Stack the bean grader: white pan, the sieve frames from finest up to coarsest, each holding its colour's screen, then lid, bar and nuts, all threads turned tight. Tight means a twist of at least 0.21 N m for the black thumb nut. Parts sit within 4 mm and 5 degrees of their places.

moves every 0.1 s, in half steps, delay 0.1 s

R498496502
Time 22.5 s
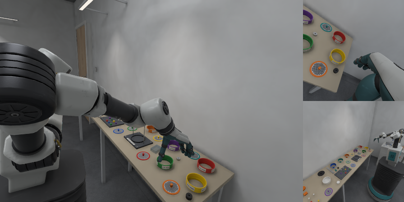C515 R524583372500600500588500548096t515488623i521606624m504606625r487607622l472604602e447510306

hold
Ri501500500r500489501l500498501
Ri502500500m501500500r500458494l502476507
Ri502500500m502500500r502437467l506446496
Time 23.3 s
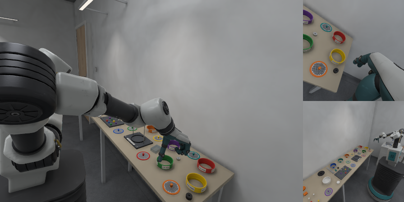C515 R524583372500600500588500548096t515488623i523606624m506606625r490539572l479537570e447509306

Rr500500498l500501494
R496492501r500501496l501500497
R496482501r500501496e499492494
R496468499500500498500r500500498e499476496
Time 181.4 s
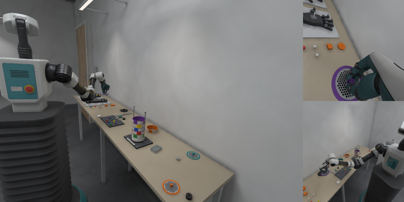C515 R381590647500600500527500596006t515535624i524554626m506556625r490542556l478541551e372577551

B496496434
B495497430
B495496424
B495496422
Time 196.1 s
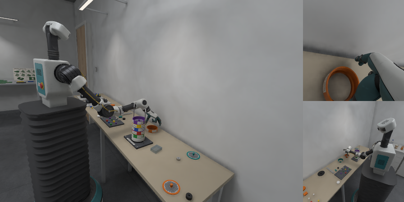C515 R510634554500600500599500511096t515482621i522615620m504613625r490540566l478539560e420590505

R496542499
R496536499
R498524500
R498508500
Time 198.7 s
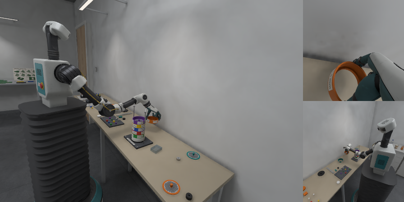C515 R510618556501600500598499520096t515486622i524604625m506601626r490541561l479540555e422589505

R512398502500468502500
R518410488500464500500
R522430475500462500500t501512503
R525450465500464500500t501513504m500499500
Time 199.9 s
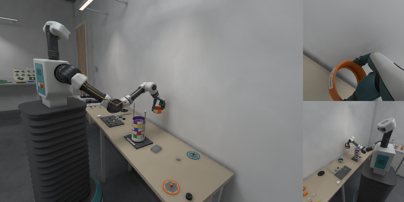C515 R519594548500600500579500562096t516489623i524605625m506602626r490542560l479541554e438576494

Rt500522505m500491501r500500499l500500499 B497498500
Rt500523504m500490500r500500499l500500499 B492494500
Rt500524504i500487503m500489500r500500498 B486489500
B480484500
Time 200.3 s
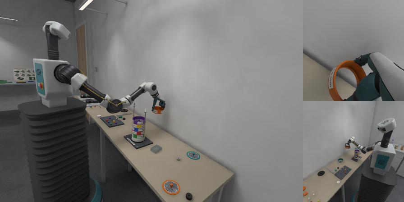C515 R519594546500600500579500562096t516490624i523604625m506602626r490542558l478541553e438576492

Rt500525504i499485503m500488501r500501499l500501499 B474481500
Rt500527504m500487501r500501499 B470478499
B467475499
B465473500
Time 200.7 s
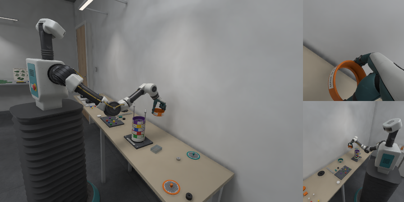C515 R519594530500600500579500561096t516490624i523603625m506602625r490543557l478542552e438576478

B464473500
B463472499
B464473499
B465474500
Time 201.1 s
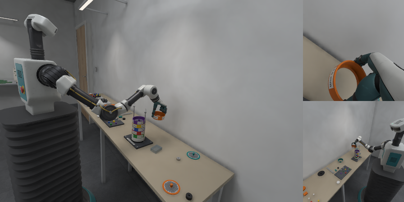C515 R519594508500600500579500561096t515490624i523603625m506602625r490543557l478542552e437576454

B467475500
B470477500
B475481499
B480485499
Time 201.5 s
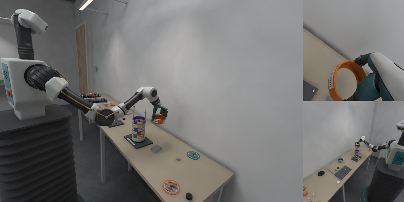C515 R518594491500600501579500561096t515490624i523603625m506602625r490543557l478542552e437576437

B485489500
B491493500
hold
hold
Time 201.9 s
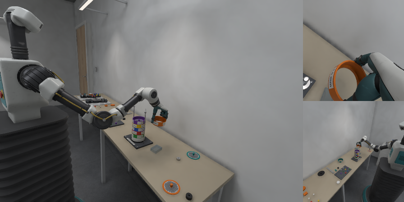C515 R518594485500600501579500561096t515490624i523603625m506602625r490543557l478542552e436576432

R499498508
R495494523500494500500
R492490543500488500500
R486486571500482500500
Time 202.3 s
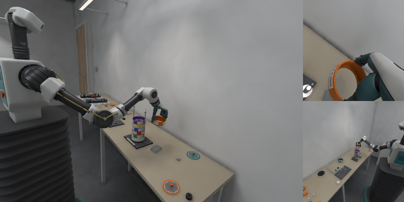C515 R518594489500600500577500563096t515490624i523603625m506602625r490543557l478542552e436576434

R479484592500478498500
R465482602500476498500
R454484592500476500500
R442484566500476500500
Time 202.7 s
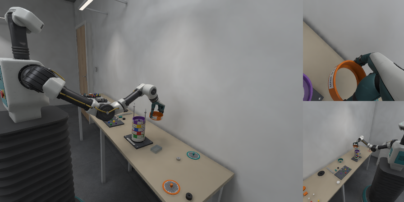C515 R512591510500600500565500576096t515490624i523603625m506602625r490543557l478542552e434571452

R432484539500478498500
R416486510500476498500i500486503m499486501r500501499l501500499
R405488488500476500500
R407490474500476502500
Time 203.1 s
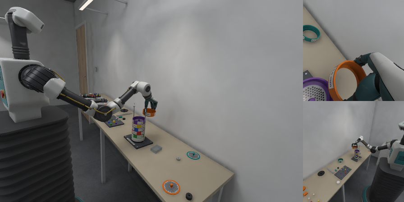C515 R496589514501600500551500586096t515490624i524603625m506602626r490543556l478542551e428578451

R419494470500478502500
R443502476500482502500
R466514485500490502500
R485522492500496502500
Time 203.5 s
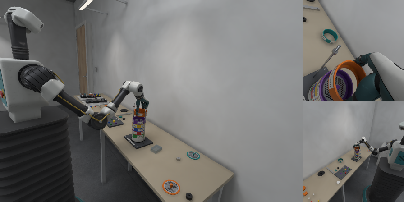C515 R483590509500600500540500592096t515490624i524603625m506602626r490543556l478542551e424585444

R494522497
R496514499
hold
hold
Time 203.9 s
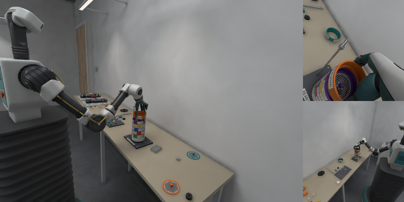C515 R483594509500600500540500592096t515490624i524603625m506602626r490543556l478542551e423586443

hold
hold
hold
R498496498
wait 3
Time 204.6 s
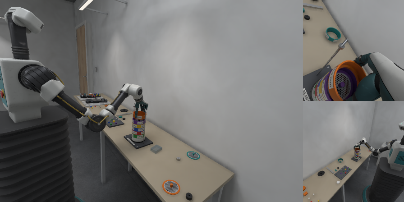C515 R483594509500600500540500592096t515490624i524603625m506602626r490543556l478542551e423586443

R494496499499500494500
R490496499497500490500
R490500499498500488500
R492504499499500490500
R494510499
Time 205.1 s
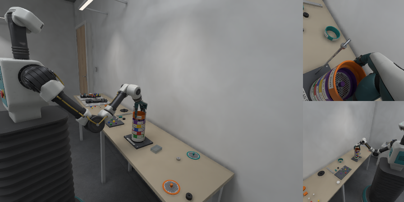C515 R482594509505600499540499592096t515490624i524603625m506602626r490543556l478542551e421588443

R496512499
R496512499
R496510499t501526504
hold
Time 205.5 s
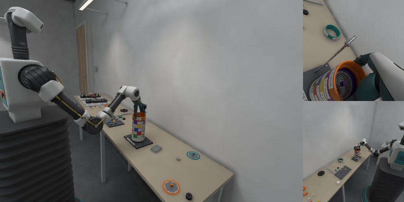C515 R482597509508600499540498592096t515490624i524603625m506602626r490543556l478542551e419590442

hold
Rt501497499i501505498m500507499
Rt501485494i501507497m500511498
Rt500481492i502507497m501511498
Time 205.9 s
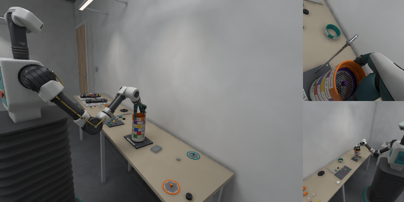C515 R482598509508600499540498592096t516489623i524606624m506605625r490543556l478542551e419590442

Rt499483492i501509496m500509498
Rt500497499i499505498m499503500
Rt500503501i497500500m498500501
Rt501505502
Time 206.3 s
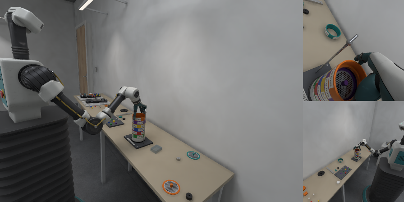C515 R482598509508600499540498592096t516478619i524614620m505615624r490543556l478542551e419590442

hold
Rt500502501i499498501
hold
hold
